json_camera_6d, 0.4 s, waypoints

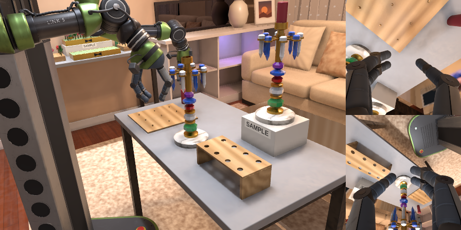R -53 -54 799, 12 85 52, -95 -4 30, 27, tips 0 -23 146, 12 21 147, -12 21 146. L 60 -164 1329, 8 95 29, 45 -29 84, 47, tips 0 33 145, 12 -32 147, -12 -32 147. Base. Camera 538, -7 -92 -39
{"right": {"position": [-0.053, -0.054, 0.799], "rotation": [-0.275, 0.530, -0.802, -0.953, -0.042, 0.299], "gripper": 0.027, "thumb": [0.000, -0.023, 0.146], "index": [0.012, 0.021, 0.147], "middle": [-0.012, 0.021, 0.146]}, "left": {"position": [0.060, -0.164, 1.329], "rotation": [-0.890, -0.059, 0.452, 0.448, -0.295, 0.844], "gripper": 0.047, "thumb": [0.000, 0.033, 0.145], "index": [0.012, -0.032, 0.147], "middle": [-0.012, -0.032, 0.147]}, "base": [0.000, 0.000, 0.000]}

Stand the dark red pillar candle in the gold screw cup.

{"right": {"position": [-0.075, -0.021, 0.759], "rotation": [-0.408, 0.530, -0.744, -0.902, -0.108, 0.417], "gripper": 0.027, "thumb": [0.000, -0.023, 0.146], "index": [0.012, 0.021, 0.146], "middle": [-0.012, 0.021, 0.146]}, "left": {"position": [0.064, -0.179, 1.454], "rotation": [-0.899, -0.096, 0.428, 0.435, -0.312, 0.845], "gripper": 0.048, "thumb": [0.000, 0.033, 0.145], "index": [0.012, -0.032, 0.147], "middle": [-0.012, -0.032, 0.147]}, "base": [0.000, 0.000, 0.000]}
